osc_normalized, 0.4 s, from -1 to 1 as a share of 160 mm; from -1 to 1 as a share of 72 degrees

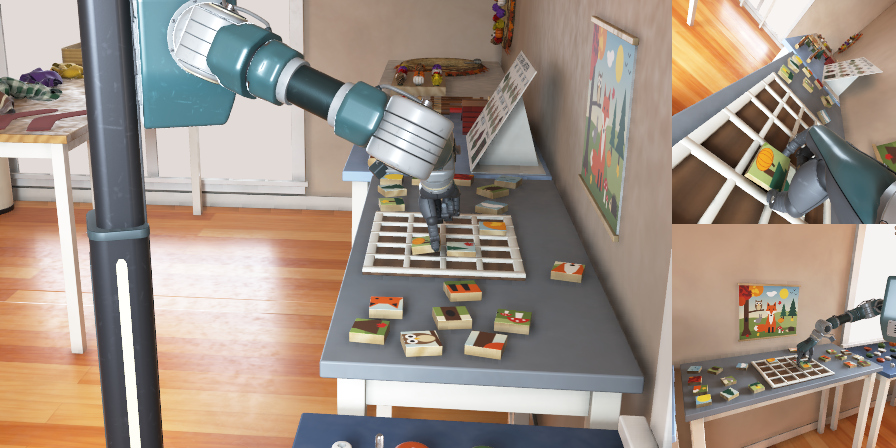R 487 -26 37, 12 -4 -99, 35 94 0, 32, tips 15 14 124, 15 79 125, 6 45 63, -10 43 56, -22 41 51. Base. Camera -128 -1526 589, 26 92 -31, 96 -27 0

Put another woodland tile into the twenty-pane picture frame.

[-0.025, 0.005, -0.016, 0.000, 0.000, 0.000, 0.36, -0.002, -0.073, 0.007, -0.001, 0.072, 0.007, 0.000, 0.000, 0.000, 0.000, 0.000, 0.000, 0.000, 0.000, 0.000, 0.000, 0.000, 0.000]
